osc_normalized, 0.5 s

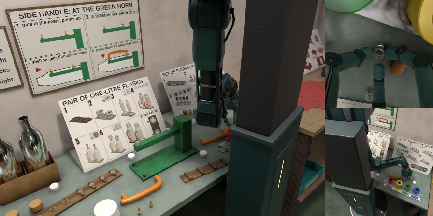R 158 -350 770, 0 0 -100, 38 92 0, 23, tips 0 -20 152, 17 10 153, -17 10 153. Base. Camera -327 627 1391, 63 -64 -44, -73 -68 -5

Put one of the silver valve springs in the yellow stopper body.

[-0.002, -0.002, -0.006, 0.000, 0.000, 0.000, 0.79, 0.000, 0.044, -0.006, -0.042, -0.018, -0.002, 0.040, -0.020, -0.004, 0.000, 0.000, 0.000]
